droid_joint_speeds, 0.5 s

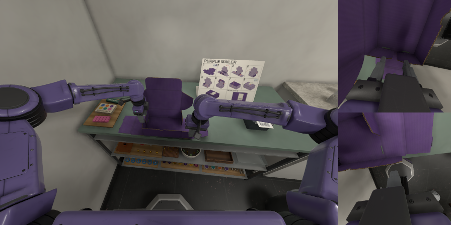R joints 107 46 72 119 -56 -86 99, 425 -112 954, 3 12 -99, -7 -99 -12, 0. L joints 116 29 52 89 -43 -78 -24, 549 154 938, 3 -1 -100, -100 7 -3, 49. Torso joints 744. Base. Head 0 49. Camera 123 -1 1458, 66 0 -75, 0 -100 0

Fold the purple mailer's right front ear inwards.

[-0.17, -0.07, -0.01, -0.23, -0.12, 0.10, -0.19, 1.00, 0.00, 0.00, 0.00, 0.00, 0.00, 0.00, 0.00, 0.46, -0.002, 0.000, 0.000, 0.000, 0.00, 0.00]
